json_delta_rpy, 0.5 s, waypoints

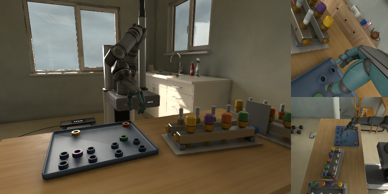R 557 -123 129, 1 2 -100, 96 29 1, 47, tips 12 9 105, 20 69 105, 5 69 105. Base. Camera 1131 -331 307, -90 39 -21, 40 92 0

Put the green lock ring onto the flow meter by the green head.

{"arm": {"position": {"x": -13.1, "y": -44.6, "z": -88.4}, "rotation": {"roll": -1.5, "pitch": 0.1, "yaw": -6.3}, "thumb": {"thumb_x": 0.1, "thumb_y": -0.8, "thumb_z": -0.1}, "index": {"index_x": -0.6, "index_y": 0.6, "index_z": 0.2}, "middle": {"middle_x": 0.0, "middle_y": 0.1, "middle_z": -0.1}}}
